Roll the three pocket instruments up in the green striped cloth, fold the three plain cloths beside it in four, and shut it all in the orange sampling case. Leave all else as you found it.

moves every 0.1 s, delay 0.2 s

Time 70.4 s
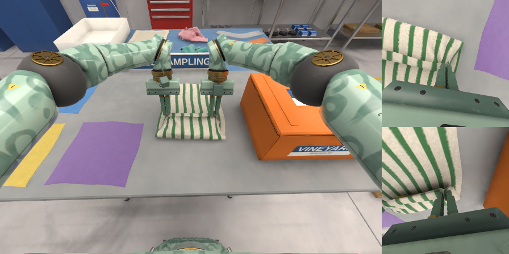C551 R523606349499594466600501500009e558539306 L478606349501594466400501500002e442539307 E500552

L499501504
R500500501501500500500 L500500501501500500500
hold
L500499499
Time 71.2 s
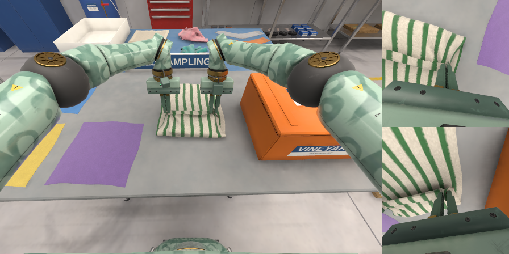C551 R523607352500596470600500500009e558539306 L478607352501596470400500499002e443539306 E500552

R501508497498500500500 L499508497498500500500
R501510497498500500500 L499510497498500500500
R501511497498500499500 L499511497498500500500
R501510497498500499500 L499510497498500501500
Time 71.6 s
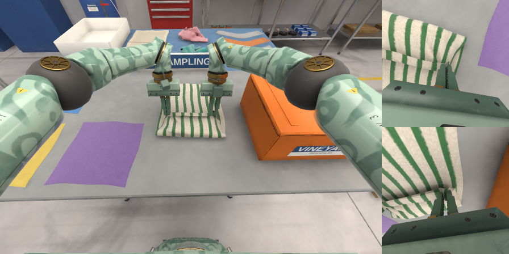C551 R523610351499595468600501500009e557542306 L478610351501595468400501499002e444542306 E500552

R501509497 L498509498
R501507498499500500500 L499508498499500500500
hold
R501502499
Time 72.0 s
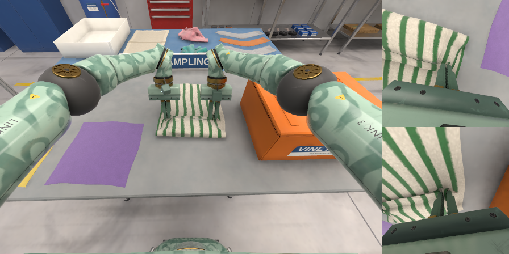C551 R523614350499594466600501500009e554545306 L478614350501594466400501499002e446545306 E500552

hold
R502500500
hold
hold
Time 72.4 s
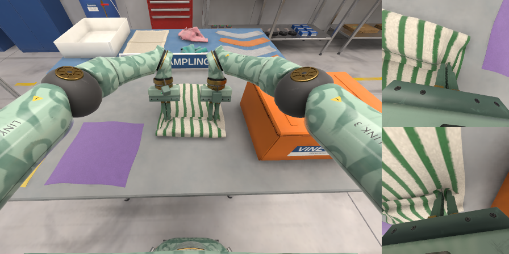C551 R523615350499594466600501500009e554545306 L478615350501594466400501499002e446545306 E500552

R500499500500500500500
hold
hold
R501500499
R501500499500500500510 L499500500500501501510
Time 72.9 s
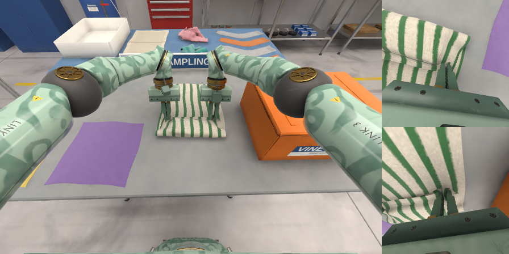C551 R523615350499594465600501500009e554546306 L478615350501594466400501499002e446545306 E500552

L499500500500501501507
R501499500500500499511 L499499499500500500507
hold
R499499499500500500510 L500499499500500500509
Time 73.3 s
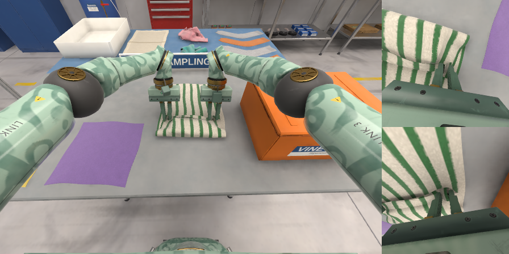C551 R523615350499594465600501500020e554546306 L478615350500594466400500500013e446545306 E500552

hold
hold
hold
hold
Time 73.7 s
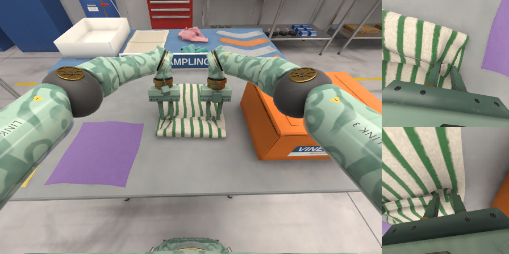C551 R523615350499594465600501500030e554546306 L478615350500594465400500500026e446545306 E500552

R501493500501500500500 L499493500
R503487501 L499487501501500500500
R504483501501500499500 L499483501502500500500
R502482501501500499500 L499483500
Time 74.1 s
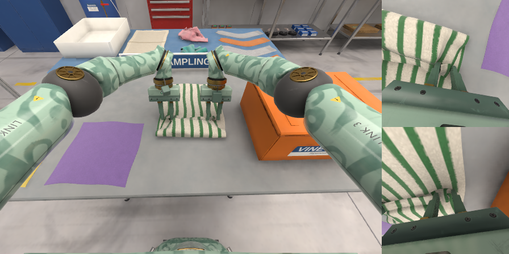C551 R524613350499594466600501500030e556543306 L477613350500594466400500500026e445544306 E500552

R501483501502500500500 L498482501502500500500
R501485500502500501506 L498485500502499500503
R501488499502502500500 L498487499502497500500
R500489498502505500506 L498490498502495500505
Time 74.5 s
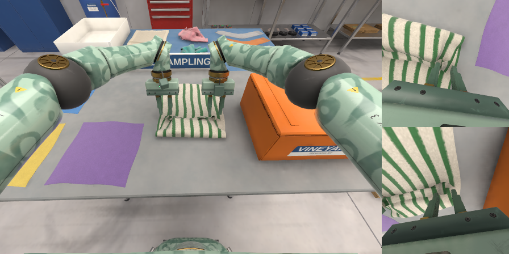C551 R525606351500595468600500500030e559538306 L477606351500595468400500500026e441538306 E500552

R498491497503508500500 L499491497502492500500
R498491496503511500506 L499492496503489500503
R497492495504513500500 L499492495504487500500
R496492494504514500505 L499492494505486500500
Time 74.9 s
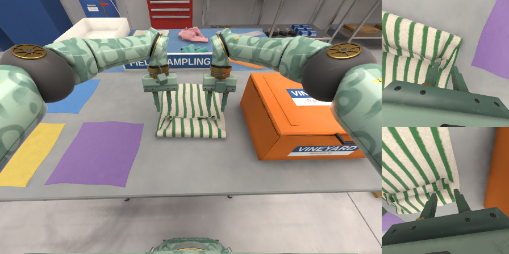C551 R524602350497596472600500491047e566535306 L476602350503596472400500490034e434536306 E500552

R496492494505516500500 L499493494505484500500
R496492494505517500505 L499493493505483500505
R496493493506518500500 L498494493505482500500
R496495493506519500506 L498494493505481500500
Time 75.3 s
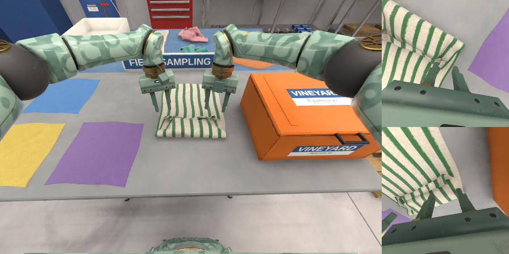C551 R523600349493597478596501473052e573533306 L476600348507597479404501472034e426534305 E500552

R496495493505519500500 L499495493505481500500
R496496493505518500505 L499496494506482500505
R496497494505518500500 L499496494505483500500
R496498495505517500505 L499496494504483499500
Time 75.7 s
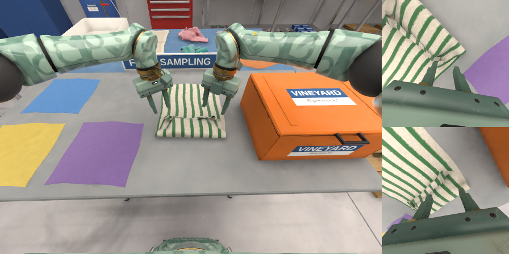C551 R521597346488599490584505445068e583531304 L475597345512599491417505445044e414533302 E500552

R496498495503516500500 L499497494503484499500
R495499494500515501504 L499497495502485498503
R495501494498515502500 L499497495501485497500
R494502494497515502505 L499497495500485497500
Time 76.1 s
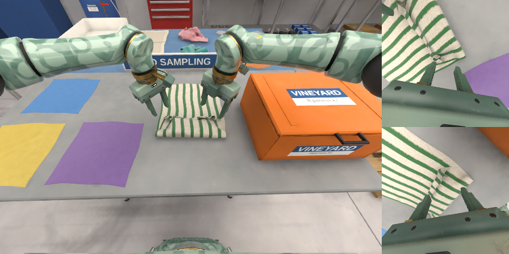C551 R519596343487599499568508427077e586531303 L475596343514599500432509427047e409534300 E500552

R493502494497515502500 L500497495500485497500
R492502495497515502504 L500497495500485496503
R493503495497515503500 L500498495500485496500
R492503494497515503505 L500498495501485496500
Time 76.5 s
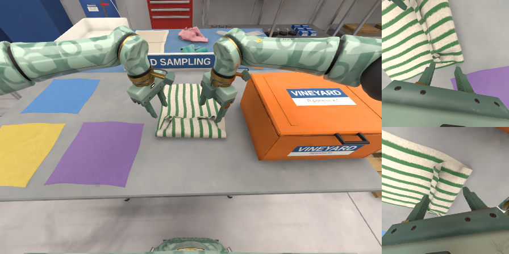C551 R517597341484599499550507414086e586534303 L475595341518598504451513414050e405535297 E500552

R493503495497515502500 L500498495501486496500
R492503495497514502504 L500498495500486497500
R492504495498514502500 L500498496500487497500
R493504496498513502505 L500498496500487497503
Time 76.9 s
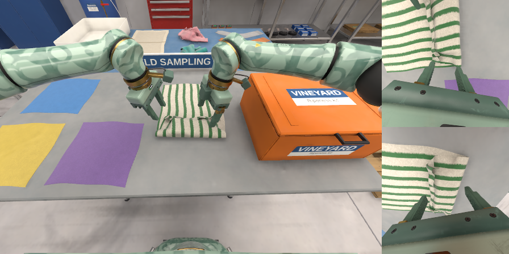C551 R513599339480598498529504404095e586536303 L474594339522597510472516405050e401537295 E500552

R493503496498512502500 L499498496500488497500
R493503496498511502504 L499498497500489497504
R494502496498510502500 L500499497500490497500
R496502497498509501500 L500499497500492498500
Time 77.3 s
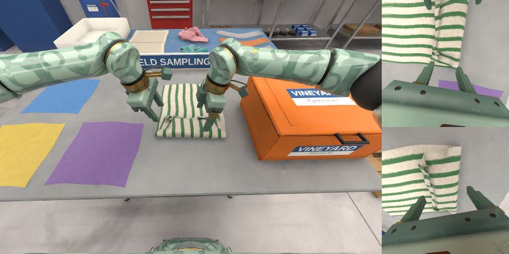C551 R510600338477597499510502401104e586539303 L474594338524596514490517402055e398539294 E500552

R498501498 L500499498500495499500
L500499499
hold
hold
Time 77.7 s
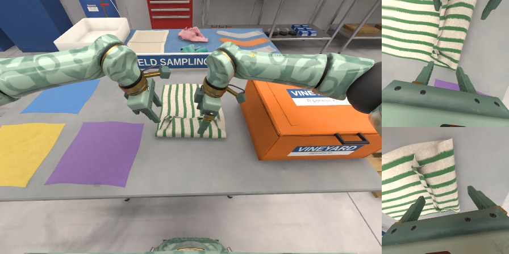C551 R509601337476597499500499400104e586540303 L474594337525596516501517401055e397540293 E500552

R500502500 L502497494502500500500
R499505501500500500503 L504494488503500500500
R499507502 L505492484504500500500
R499508503 L506491482505500500497
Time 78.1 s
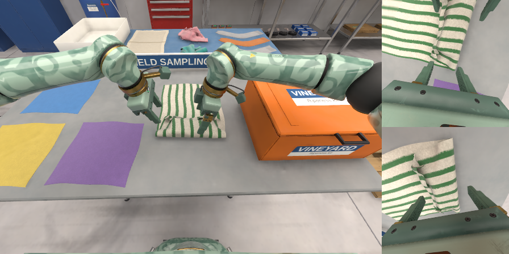C551 R508602337476597499500499400107e585541303 L475593335525595519501519402055e396539293 E500552

R499508503 L507491481505500500500
R499509502 L507491479505500500500
R499509502 L507492480505501500500
R498510502500500500503 L507493480505501500500
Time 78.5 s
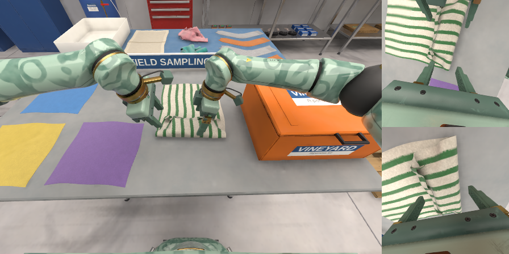C551 R508606338476597499500499400107e584543303 L478589327525593526501526404052e395538291 E500552

R498509501 L507495483505500500500
R499509500 L506498485506500500500
R499509500 L506500486507500500500
R498509500 L505503487507500500497
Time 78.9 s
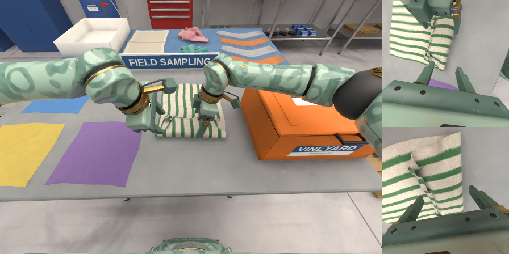C551 R507610339476597499500499400110e583545303 L480587320525591533501534406052e395537292 E500552

R497509500 L504505489508500501500e504498503
R497509500 L504506490508500501500
R498508499 L504505491507500500500
R498506499 L503505492506500500500
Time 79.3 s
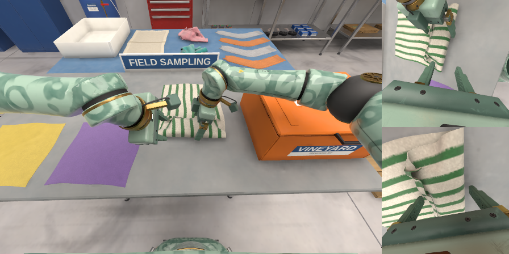C551 R506614339476597499500499400110e581548303 L482589315524587544501545411049e397537293 E500552

R499503500 L502503495
hold
L500500499
hold
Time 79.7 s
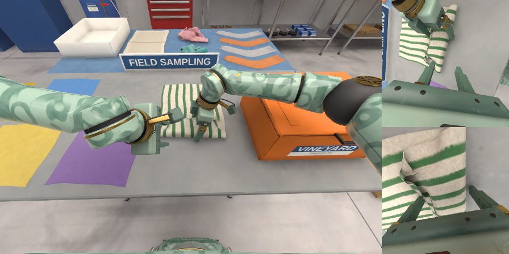C551 R506616339476597499500499400110e581549303 L483590313524584548501550413049e398538294 E500552

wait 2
R500500498500500500493
R500500498500500500485
R500500497
R500500497500500500492
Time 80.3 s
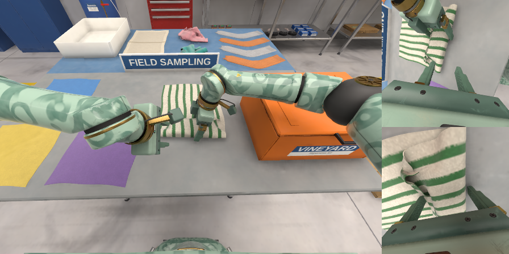C551 R506616339476597500500500400095e581549303 L483590313524584548501550413049e398538294 E500552

R500500496
R500500496499500500490
R500500496499500500490
hold
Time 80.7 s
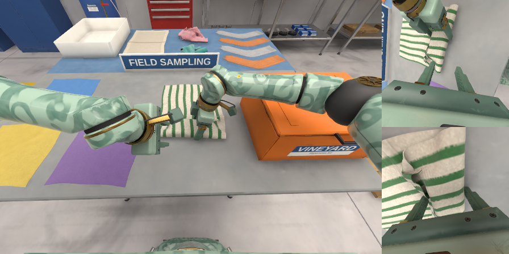C551 R506616338476597500500500400078e581549303 L483590313524584548501550413049e398538294 E500552

hold
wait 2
R500500499500500500503
hold
R500500499500500500497
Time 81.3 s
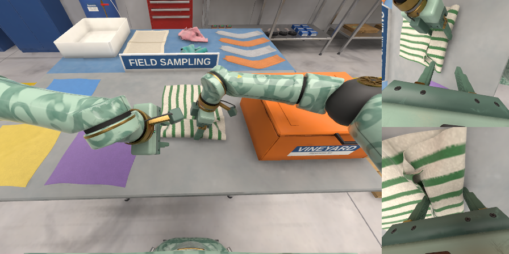C551 R506616337476597500500500400081e582549303 L483590313524584548501550413049e398538294 E500552

hold
R500500500500500500490
hold
R500501500499500500490
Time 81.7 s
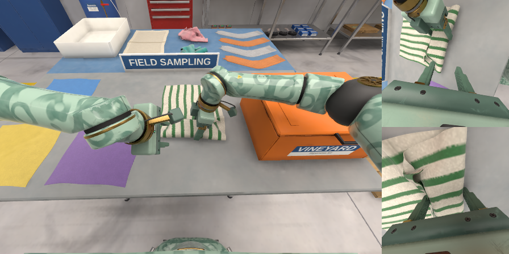C551 R506616337476597500500500400072e582549303 L483590313524584548501550413049e398538294 E500552

hold
hold
hold
R499500499500500500490
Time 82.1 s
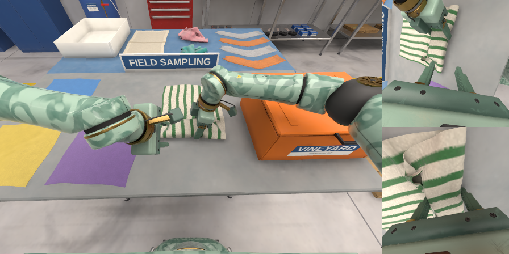C551 R506616337476597500500500400070e582549303 L483590313524584548501550413049e398538294 E500552

hold
hold
hold
hold
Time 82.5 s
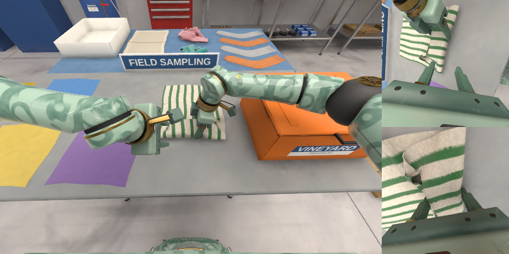C551 R506616337476597499501499400070e581549303 L483590313524584548501550413049e398538294 E500552

R501502504
hold
hold
hold
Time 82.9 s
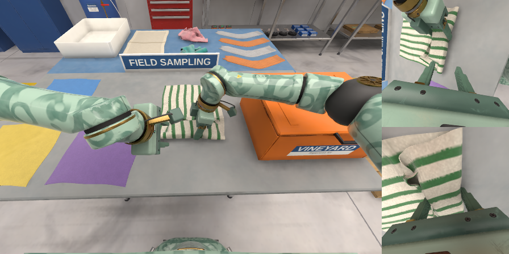C551 R506616336476597498501499400070e582549303 L483590313524584548501550413049e398538294 E500552

hold
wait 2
R501499505498502500500
R501496505494502500500
R500493505492502500500
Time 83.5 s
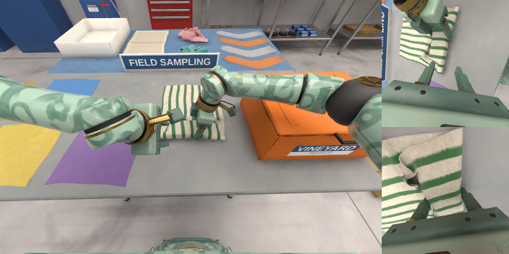C551 R506616336476597498501498400070e581549304 L483590313524584548501550413049e398538294 E500552

R500493503490501501500
R500491500489501501500
R500491497488501500500
R500491495487501500500
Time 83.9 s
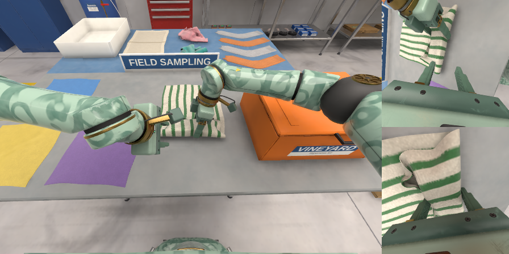C551 R506613336475596484500483401070e577548304 L483590313524584548501550413049e398538294 E500552

R500492492485500500500
R500492491485500500500
R500493490485501500500
R500494490486501500500
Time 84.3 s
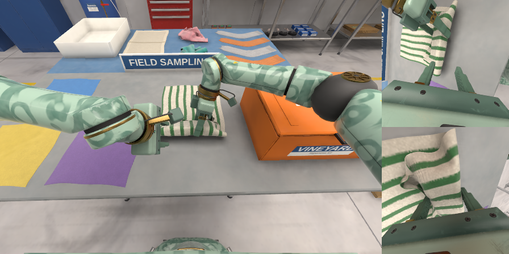C551 R506611334476591467500466406070e573548305 L483590313524584548501550413049e398538294 E500552

R500494490486500501500
R500495489486500501500
R500495488485500500490
R499496489486500500485
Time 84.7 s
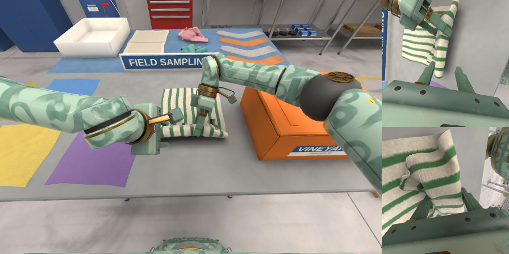C551 R506608329475581446500445417060e566549306 L483590313524584548501550413049e398538294 E500552

R499498493492500500500
hold
hold
hold
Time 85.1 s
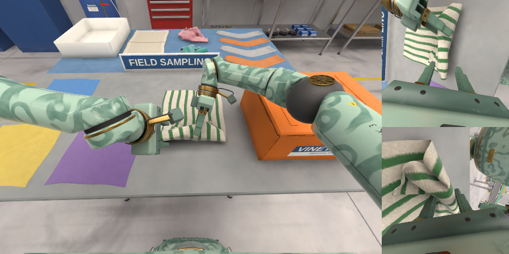C551 R506607326475571435499432426045e562550305 L483590313524584548501550413049e398538294 E500552

hold
hold
hold
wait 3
R500501499499500500500
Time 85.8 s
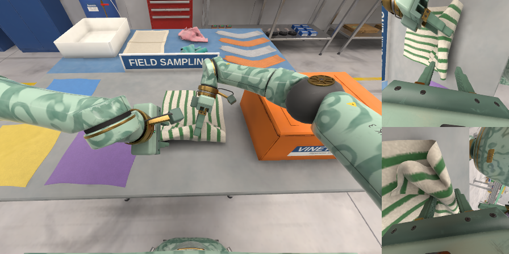C551 R506607326475571435499432426045e562550306 L483590313524584548501550413049e398538294 E500552

R500503499
R500505499498499500500
R501507499498499500500
R500507498498499499500
R500505498498499499500
